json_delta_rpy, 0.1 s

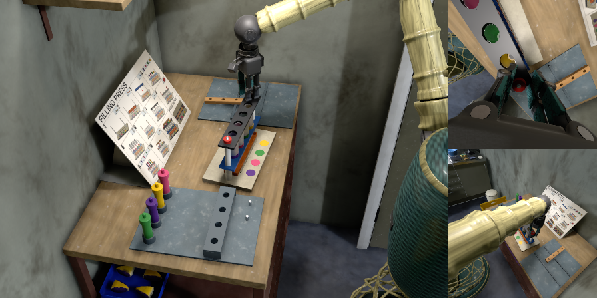R 692 -336 198, -1 0 -100, 65 -76 -1, 32. Camera 405 997 1140, 21 -72 -66, -97 -25 -3

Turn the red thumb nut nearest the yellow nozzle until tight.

{"arm": {"position": {"x": -2.5, "y": 4.3, "z": -0.2}, "rotation": {"roll": -0.1, "pitch": 0.3, "yaw": 1.4}, "grip": 0.27}}
